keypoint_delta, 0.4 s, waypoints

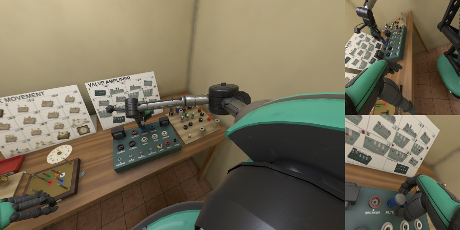R -163 470 440, -2 100 1, 4 -1 100, 39, tips 15 20 124, 24 74 126, 6 74 125, -10 40 64, -22 40 57. L -379 426 17, 0 100 0, -62 0 -79, 96, tips 15 12 123, 21 -106 124, 4 -106 125, -13 -107 122, -28 -104 102. Base. Head -37 42. Camera 589, 1 68 73, 100 -1 0

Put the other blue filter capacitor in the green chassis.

R537447539517500494482501500t500500500i500499500m500499500r500500501l501500502 L500500500
